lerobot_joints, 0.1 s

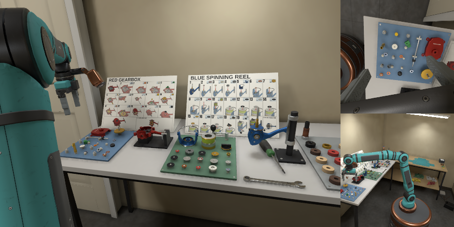R joints -38 15 82 -2 84 105, 648 458 193, 1 -3 -100, 92 39 -1, 110. Base. Camera -18 -216 430, 89 31 -33, 31 -95 -7
{"j1.pos": -38.4, "j2.pos": 14.6, "j3.pos": 81.7, "j4.pos": -1.7, "j5.pos": 84.2, "j6.pos": 105.4, "grip.pos": 100, "forward.pos": 0.0, "left.pos": 0.0, "turn_left.pos": 0.0}

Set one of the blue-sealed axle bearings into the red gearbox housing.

{"j1.pos": -38.3, "j2.pos": 15.5, "j3.pos": 81.0, "j4.pos": -0.1, "j5.pos": 83.2, "j6.pos": 106.8, "grip.pos": 100, "forward.pos": 0.0, "left.pos": 0.0, "turn_left.pos": 0.0}
